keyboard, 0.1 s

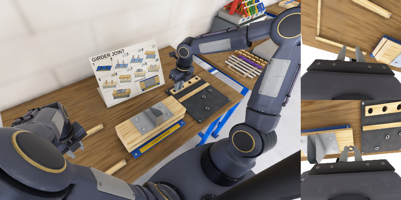R 160 565 572, 0 100 0, 82 0 58, 18. L -257 589 245, 0 100 0, 62 0 78, 29. Base. Camera 760, 3 76 65, 100 -3 0

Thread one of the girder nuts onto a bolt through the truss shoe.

R> a25 s15 q5 x18
